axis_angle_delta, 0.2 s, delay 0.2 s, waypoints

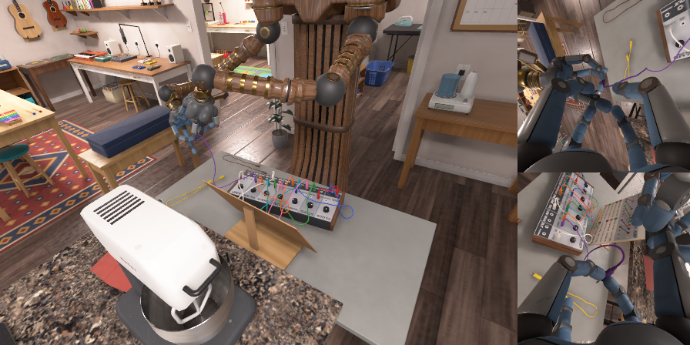R 688 -262 301, 24 78 -57, 96 -29 1, 3, tips 0 -10 162, 122 0 175, 0 13 163, -116 0 177. L 704 -203 393, -17 -55 -82, -51 76 -40, 51, tips 0 35 178, 36 0 178, 0 -35 179, -36 0 179. Base. Camera 1362 640 879, -62 -51 -59, -58 81 -9

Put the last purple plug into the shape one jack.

right position: 0.0 -0.1 -0.1; rotation: -0.71 0.32 -0.62 0.3; gripper: 0.0; thumb: 0.0 2.3 -2.2; index: 0.6 0.0 -0.5; middle: 0.0 -3.5 -3.8; ring: 0.0 0.0 0.0
left position: -0.7 -2.7 -3.7; rotation: -0.07 -0.89 0.45 0.3; thumb: 0.0 -0.1 0.0; index: 0.0 0.0 0.0; middle: 0.0 0.0 -0.1; ring: 0.0 0.0 0.0
base: 0.0 0.0 0.0
